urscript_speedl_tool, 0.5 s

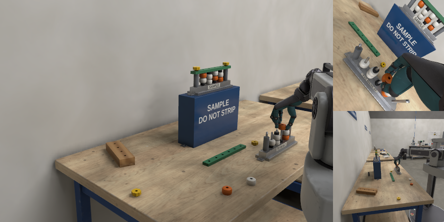R 478 420 1275, 0 100 0, -87 0 49, 27, tips 15 26 122, 21 67 123, 4 68 123, -13 61 120, -28 63 108. Base. Camera 526, 0 27 96, 100 0 0

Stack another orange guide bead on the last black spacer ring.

speedl(in_tool([0.001, 0.000, 0.075, 0.00, 0.00, 0.00]), a=5)
rq_move(223)
set_thumb([0.000, 0.000, 0.000])
set_index([0.000, 0.000, 0.000])
set_middle([0.000, 0.000, 0.000])
set_ring([0.000, 0.000, 0.000])
set_little([0.000, 0.000, 0.000])
set_base([0.000, 0.000, 0.000])
